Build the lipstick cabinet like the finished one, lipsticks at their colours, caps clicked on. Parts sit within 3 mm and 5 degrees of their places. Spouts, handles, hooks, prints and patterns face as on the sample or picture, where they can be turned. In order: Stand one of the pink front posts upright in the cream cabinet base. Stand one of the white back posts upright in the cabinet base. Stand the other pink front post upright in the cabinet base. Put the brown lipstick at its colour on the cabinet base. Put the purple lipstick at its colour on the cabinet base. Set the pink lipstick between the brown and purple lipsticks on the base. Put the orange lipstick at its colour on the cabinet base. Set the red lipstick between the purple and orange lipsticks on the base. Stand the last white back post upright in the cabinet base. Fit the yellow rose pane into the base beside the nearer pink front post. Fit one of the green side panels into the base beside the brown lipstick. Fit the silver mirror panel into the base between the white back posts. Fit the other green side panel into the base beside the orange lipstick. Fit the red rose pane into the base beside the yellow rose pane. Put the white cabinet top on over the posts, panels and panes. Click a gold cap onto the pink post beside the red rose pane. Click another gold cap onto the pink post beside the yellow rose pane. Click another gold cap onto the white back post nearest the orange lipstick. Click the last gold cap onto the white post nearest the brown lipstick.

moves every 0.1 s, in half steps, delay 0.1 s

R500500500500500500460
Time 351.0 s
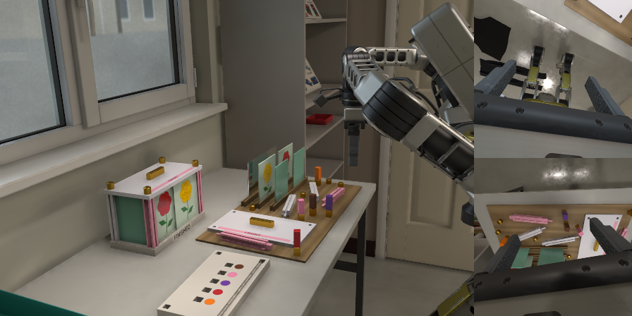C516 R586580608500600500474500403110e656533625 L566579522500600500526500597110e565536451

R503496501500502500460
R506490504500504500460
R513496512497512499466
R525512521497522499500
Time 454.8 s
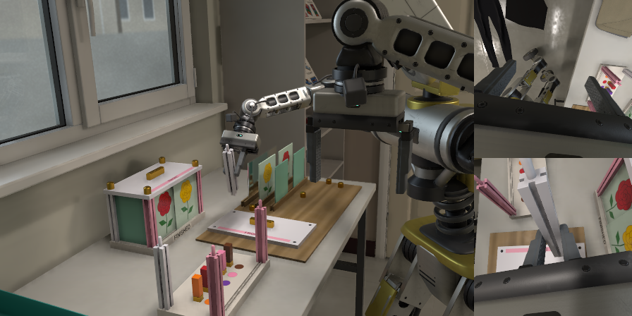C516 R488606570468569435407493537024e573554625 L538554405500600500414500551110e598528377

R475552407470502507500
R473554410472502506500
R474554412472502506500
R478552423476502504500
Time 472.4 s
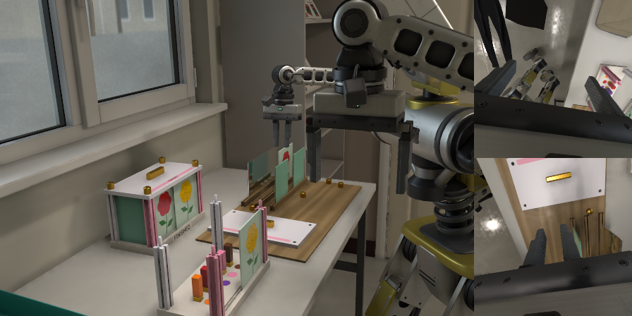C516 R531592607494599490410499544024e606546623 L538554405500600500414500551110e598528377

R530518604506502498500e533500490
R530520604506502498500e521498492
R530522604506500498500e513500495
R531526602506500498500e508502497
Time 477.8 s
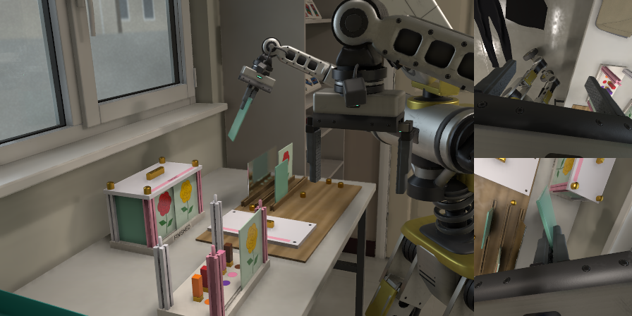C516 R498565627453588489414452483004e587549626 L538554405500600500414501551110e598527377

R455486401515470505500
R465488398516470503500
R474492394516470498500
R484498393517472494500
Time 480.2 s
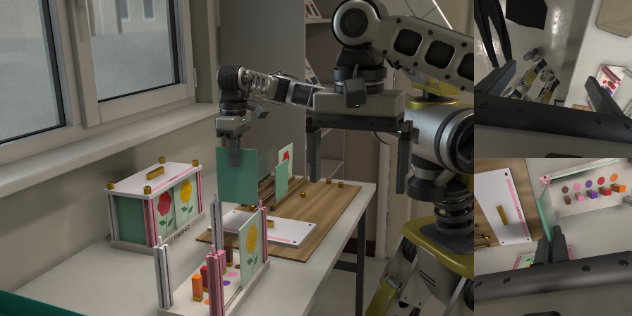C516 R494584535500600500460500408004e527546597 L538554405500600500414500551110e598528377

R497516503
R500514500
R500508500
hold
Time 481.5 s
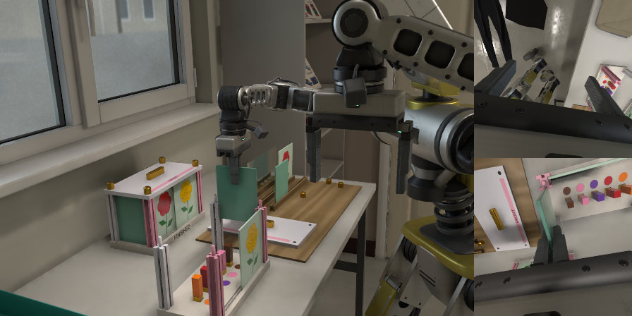C516 R494598535500600500460500408004e527551598 L538554405500600500414500551110e598528377

R501578502
R501576502e501520502
R500568500
R502558499
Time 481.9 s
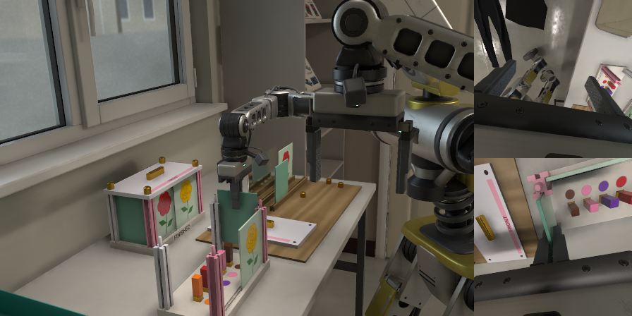C516 R494617535500600500460500409004e528557599 L538554405500600500414500551110e598527377

R502540499
R500524500500500500521
R500510500
hold
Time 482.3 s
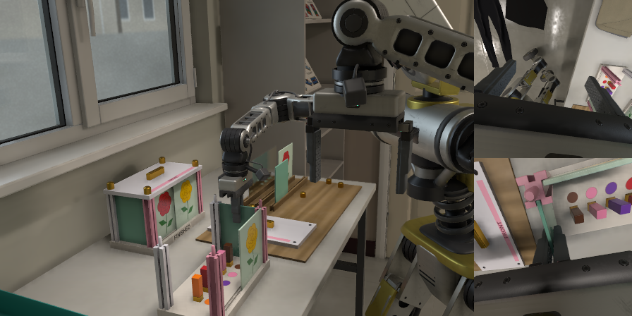C516 R494623535500600500460500409025e527560599 L538554405500600500414500551110e598527377

hold
R500498500
R500486500
R500470500
R500448500
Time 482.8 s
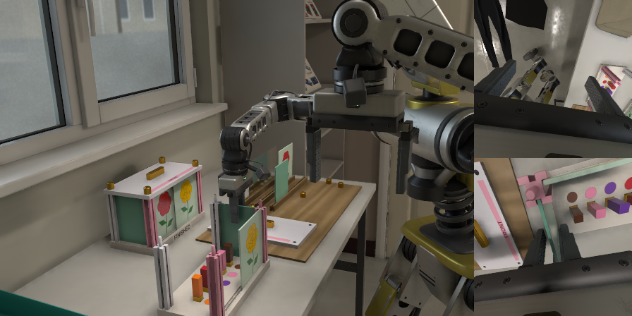C516 R494620535500600500460500408025e528559599 L538554405500600500414500551110e598527377

R500434500
R499440504500502500500
R502456510500504500500
R505472530500510500500
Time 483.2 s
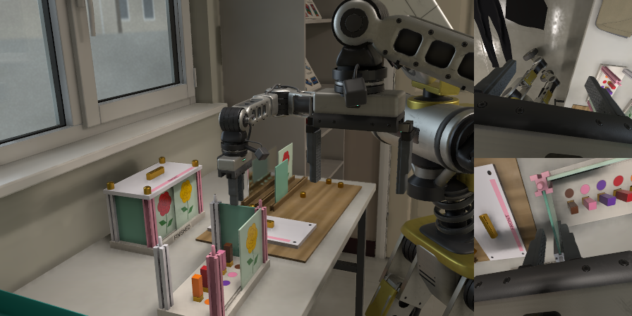C516 R494608536500600500458500409025e528555600 L538554405500600500414500551110e598527377

R509484554500518500500
R514494578500528500500
R515498594500534500500
R517500605500536500500
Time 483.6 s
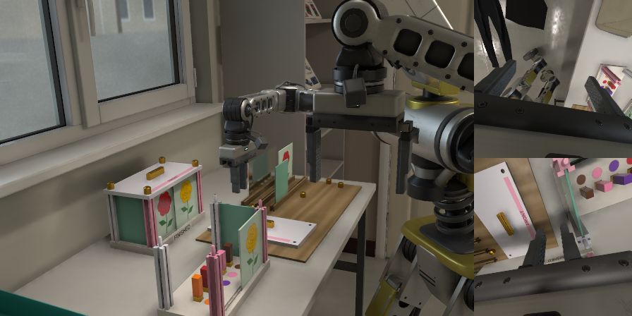C516 R497606552499600500442499419025e539555611 L538554405500600500414500551110e598527377

R518502608502536499500
R518504608501538497500
R518502608500538500500
R518502608500538500500
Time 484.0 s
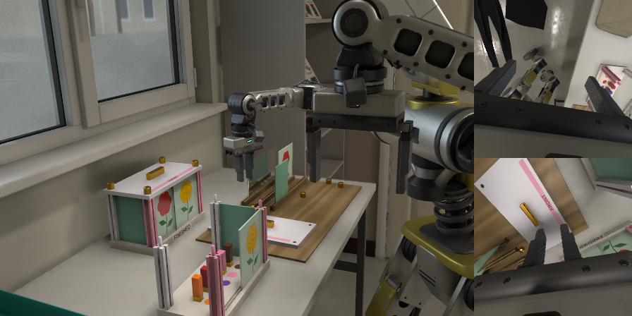C516 R501606576500600500421500438025e558556621 L538554405500600500414500551110e598527377

R518502608500538500500
R518502608502538499500e566506518
R518502608502536499500e561508516
R518502606500536500500e555508510 Le497502499
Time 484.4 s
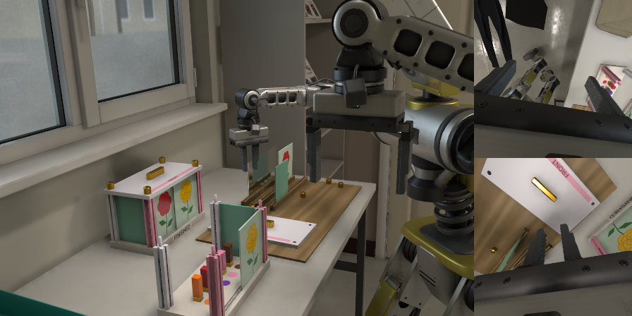C516 R506606600500600500407500463025e573557625 L538554405500600500414501551110e598528377

R518502606500538500500e547506506
R516504609502538499500
R518504608502538499500
R518502608501538502500
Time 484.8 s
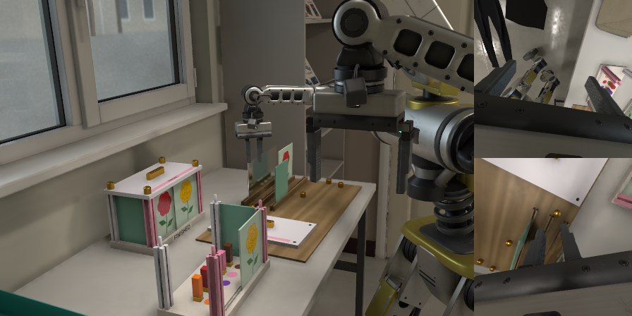C516 R510607623500600500400500492025e582558626 L538554405500600500414500551110e598528377

R518502608501538502500
R518502608502536499500e506504498
R516502607502536499500e494504500
R516504607500538500500e485498499
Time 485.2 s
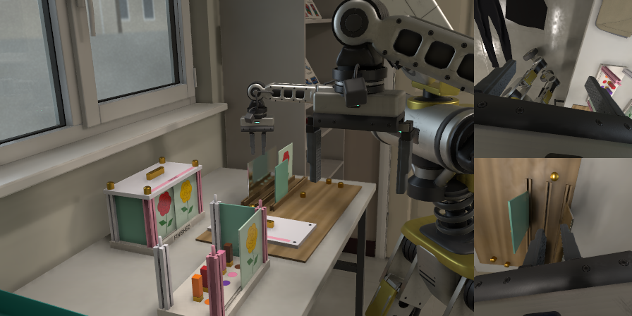C516 R514608647500600500402500520025e583558626 L538554405500600500414500551110e598528377

R517506605501536502500e477496500
R514510591503532501500e471500498
R512514572502526499500
R505516547502516499500
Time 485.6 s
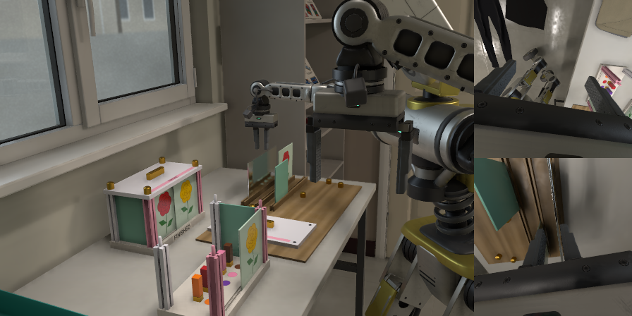C516 R518610667500600500410500543025e577558626 L538554405500600500414500551110e598528377

R501518525502508499500
hold
R499504503
R500500500
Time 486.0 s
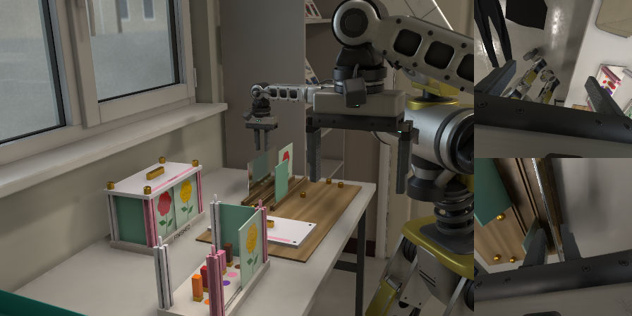C516 R518612670500600500411500546025e575557626 L538554405500600500414500551110e598528377

hold
R500502500
R500512500
R500528500
R500548500
R500560500
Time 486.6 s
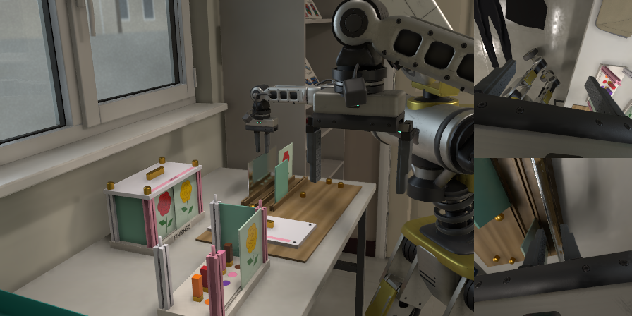C516 R518616670500600500411500546025e575558626 L538554405500600500414500551110e598528377

R500552500
R500536500
R500518500
hold
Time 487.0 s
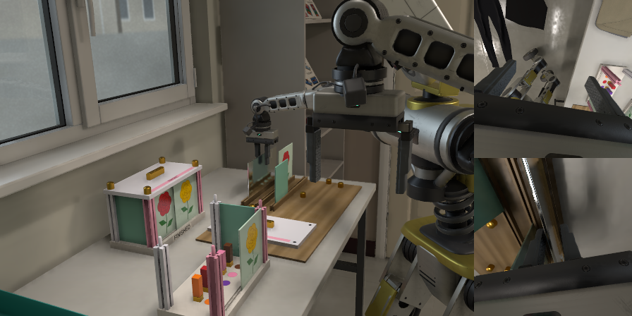C516 R518626670500600500411500546025e573558625 L538554405500600500414500551110e598528377

hold
R500498500500500500476
hold
hold
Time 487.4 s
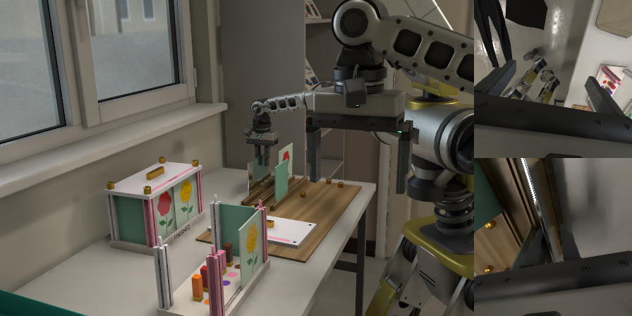C516 R518626670500600500411500546004e573558625 L538554405500600500414500551110e598528377

hold
R500500500
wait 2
R500488500
R500472500
R499458498
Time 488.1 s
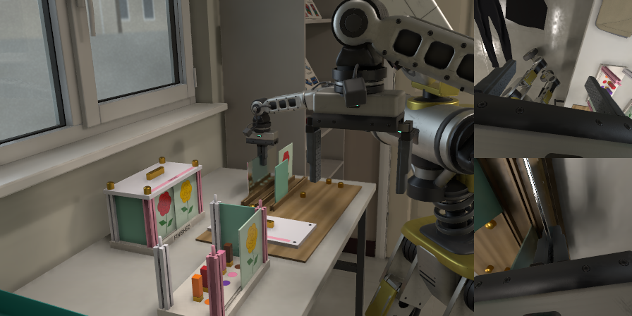C516 R518625671500600501411500546004e574558626 L538554405500600500414501551110e598528377

R498450494
R493452475496500501500
R485458454494500502500
R478460429492498503500e517504500
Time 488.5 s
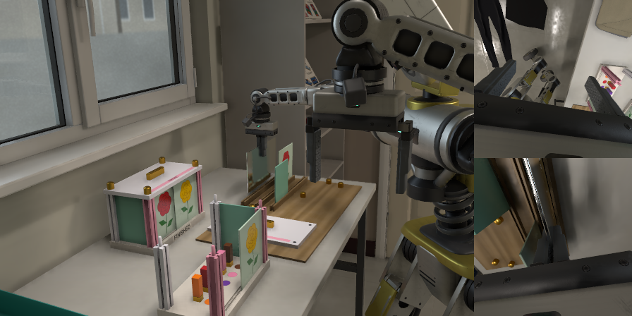C516 R517615667499600499411500547004e577557626 L538554405500600500414501551110e597528377

R471460410490498502500e515506501
R468460401488500502500e506504500
R468462397488500502500e504500501
R468462397489498504500e497502499
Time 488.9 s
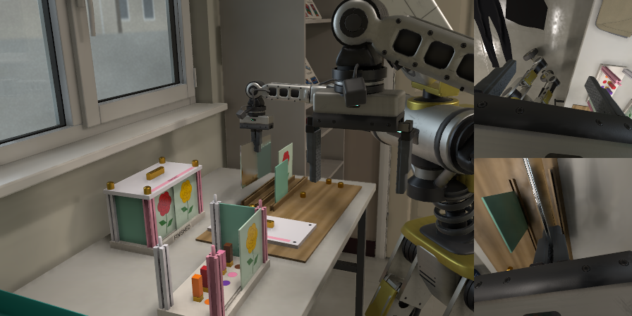C516 R510606648498600492411501546004e579558626 L538554405500600500414500551110e598528377

R468462397488498502500
R467462397488498502500
R467462397488498502500
R469462398491498503500
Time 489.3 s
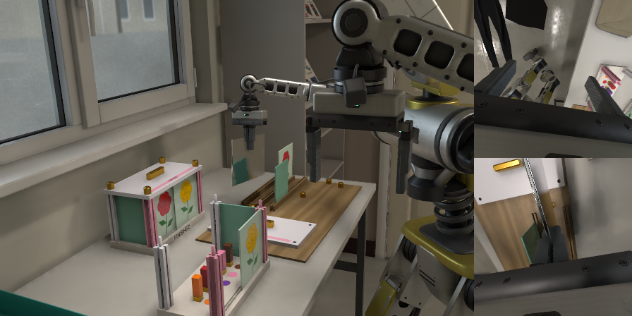C516 R503598625496599484410503544004e575557626 L538554405500600500414501551110e598528377

R469462398492500503500
R467464399494500502500
R467464399494498502500
R469466398
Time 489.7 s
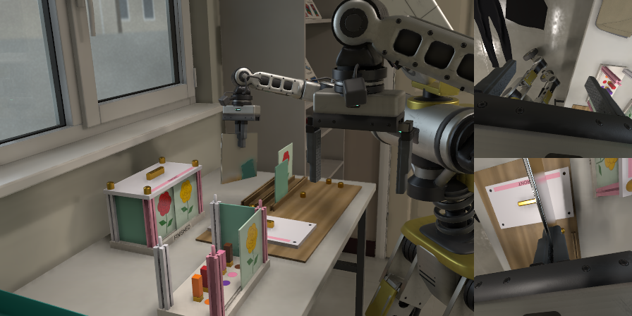C516 R496590603494598480410504544004e567556624 L538554405500600500414501551110e598528377

R468466401
R468466401
R467466399500498500500
R470468400502498499500e431480463
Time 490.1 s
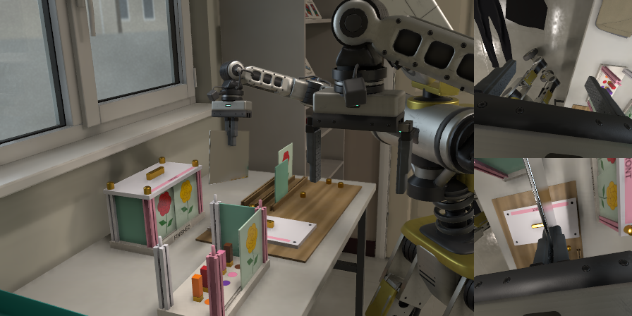C516 R489583581494598479410504543004e553553619 L538554405500600500414501551110e598528377

R470468400504498499500e431472457
R468468401506498500500
R468470401508498499500
R469470403508498499500
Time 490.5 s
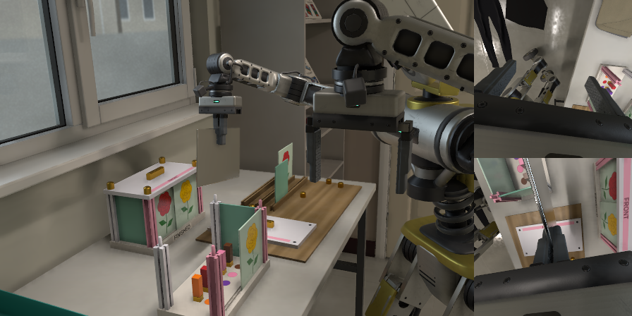C516 R482576559495598483409503542004e536547607 L538554405500600500414501551110e598528377

R471470402508498499500
R471472402510500498500
R468472401510500498500
R468476401509498497500
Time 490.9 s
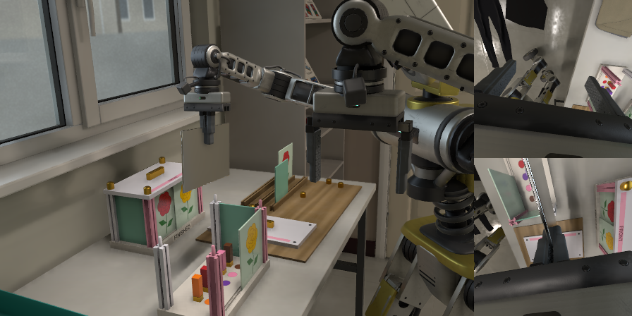C516 R475570538497599490409502542004e522540588 L538554405500600500414501551110e598528377

R470484400509498497500e463460392
R473508408510498498500e474466401
R475530420509498501500
R480558446506500500500
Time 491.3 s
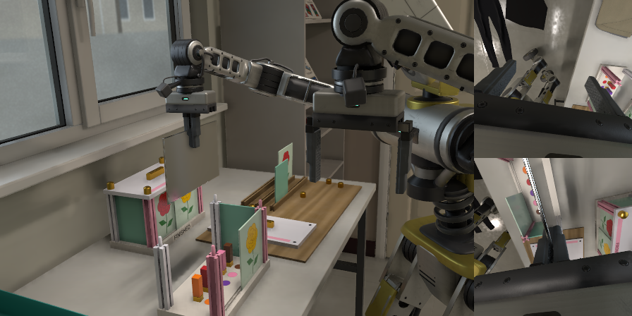C516 R469568519500600497409501541004e517535571 L538554405500600500414500551110e598528377

R489572470
R496560489500500500500
R499538498
R501518502
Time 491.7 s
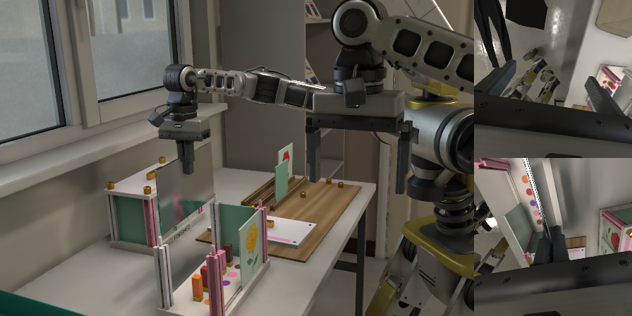C516 R466582511500600500409500541004e513540564 L538554405500600500414501551110e598528377

hold
hold
R502498499
hold
R502500506
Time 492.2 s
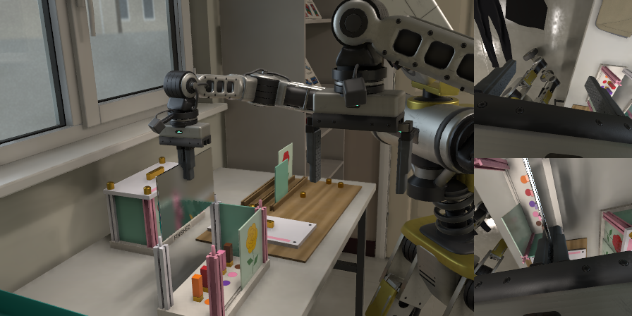C516 R466584511500600500409500541004e513541564 L538554405500600500414500551110e598528377

R503504509
R503508509
R502510506
R501512502502500499500
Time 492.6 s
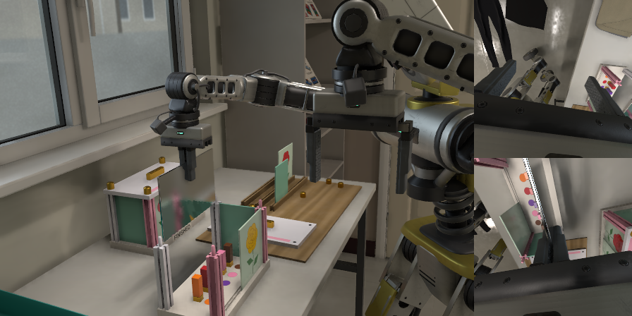C516 R467585513500600500409500541004e514542566 L538554405500600500414500551110e598528377

R500516500
hold
hold
hold
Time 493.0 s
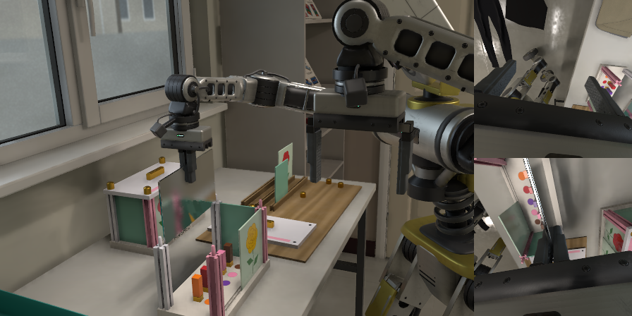C516 R467586512500600502409499540004e513542565 L538554405500600500414500551110e598528377

R499504504
R499498504
R501492504
R501488502
hold
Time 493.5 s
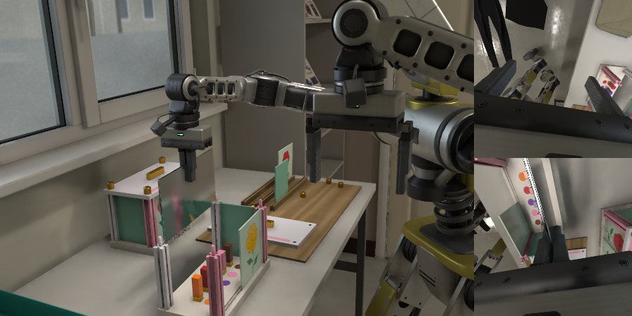C516 R467585513500600500409500541004e514541567 L538554405500600500414501551110e598528377

hold
hold
R501502502
R501508504
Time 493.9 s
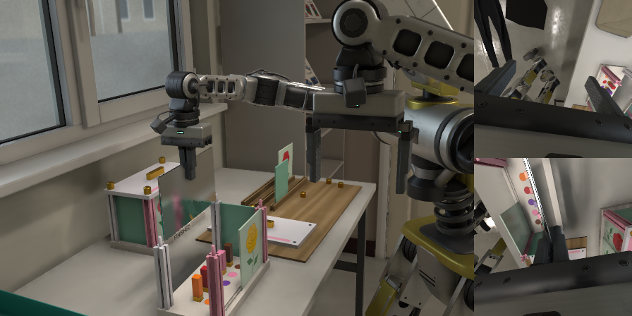C516 R467585513500600500409500541004e514541566 L538554405500600500414500551110e598528377

R501512504
R501514502
hold
R499510503
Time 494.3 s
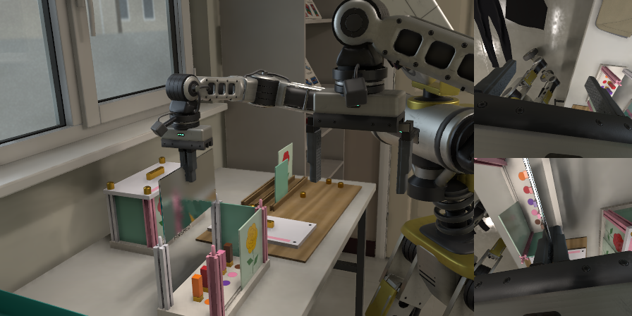C516 R467586512500600501408499540004e514542566 L538554404500600500414500551110e598528377

hold
hold
R501502502
R501496502
R500490500
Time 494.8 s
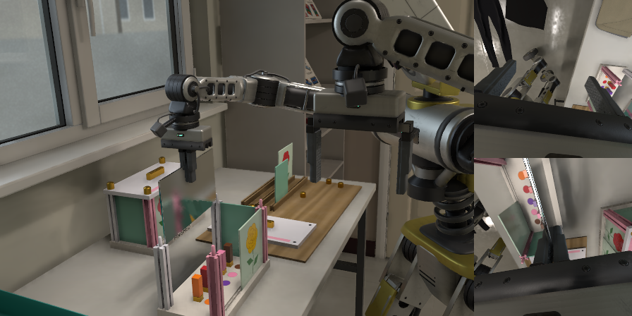C516 R467586513500600501409500540004e514542566 L538554405500600500414500551110e598528377

R500488500
R499490498
hold
hold
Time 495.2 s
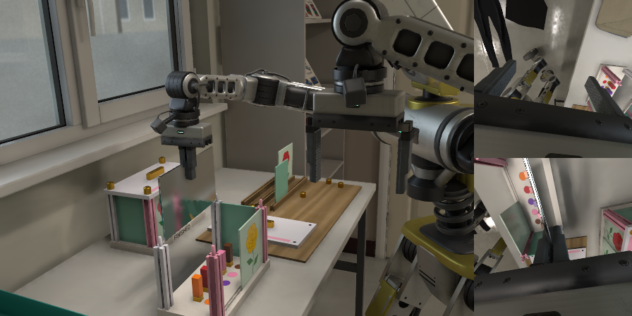C516 R467584513500600500409500541004e514541566 L538554405500600500414500551110e598528377

hold
R501504502498500501500
R501510504
R501512504
R501512502
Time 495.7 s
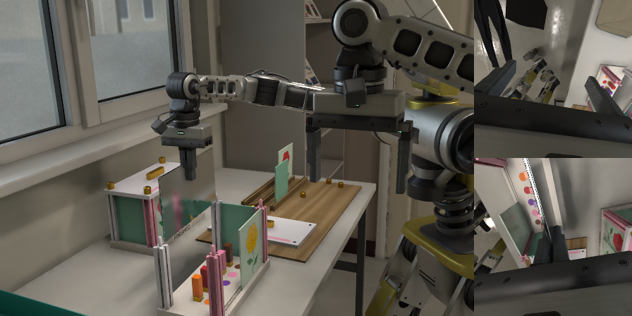C516 R467586513500600500409500541004e514542567 L538554405500600500414500551110e598528377

R501512502
hold
R499510503
hold
hold
